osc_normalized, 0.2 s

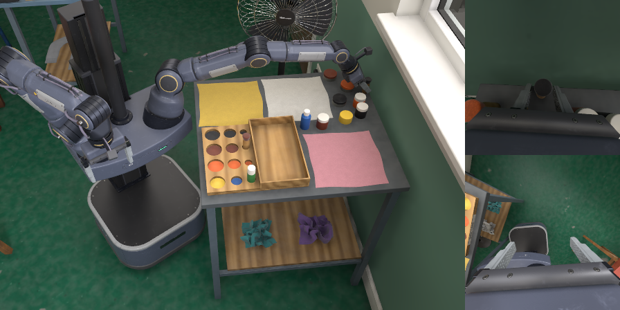R 396 -203 217, 0 0 -100, 0 -100 0, 110. L 478 847 35, 35 53 -77, 84 -55 0, 42. Base. Camera 1276 -413 1238, -52 39 -76, 60 80 -1

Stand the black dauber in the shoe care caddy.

[0.000, 0.000, 0.000, 0.000, 0.000, 0.000, -1.00, 0.000, 0.000, 0.000, 0.000, 0.000, 0.000, 0.31, 0.000, 0.000, 0.000]
